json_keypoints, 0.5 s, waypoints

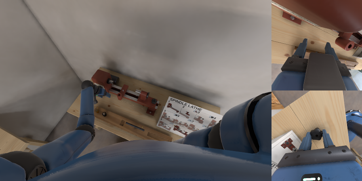R 28 -489 791, 0 -1 -100, -70 72 0, 39. L 563 178 880, 12 -30 -95, -27 -93 26, 64. Base. Camera 96 -10 1718, 50 -7 -86, -14 -99 0
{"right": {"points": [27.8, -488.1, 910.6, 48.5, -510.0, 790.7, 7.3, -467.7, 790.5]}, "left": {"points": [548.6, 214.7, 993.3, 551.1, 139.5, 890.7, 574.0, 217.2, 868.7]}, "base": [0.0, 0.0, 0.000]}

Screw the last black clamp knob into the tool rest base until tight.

{"right": {"points": [34.0, -494.7, 938.0, 40.5, -504.0, 818.2, 26.3, -490.0, 818.0]}, "base": [0.1, 0.0, 0.000]}
